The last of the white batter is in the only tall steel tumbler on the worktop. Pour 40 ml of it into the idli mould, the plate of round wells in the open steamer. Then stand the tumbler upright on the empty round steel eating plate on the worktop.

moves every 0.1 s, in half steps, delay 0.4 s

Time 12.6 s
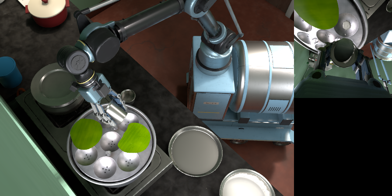C559 R463749380544586474551500586058

R494490504487500476500
R496490504485498478500
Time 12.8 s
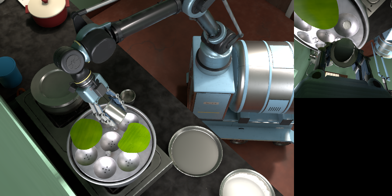C559 R462749380549582470552500586058

R496492504487500480500
R498492504491500484500
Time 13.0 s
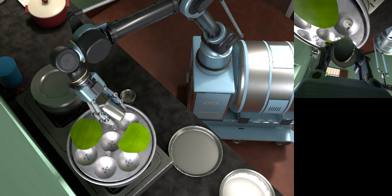C559 R462748381556576467552500586058

R500494500496500490500
hold
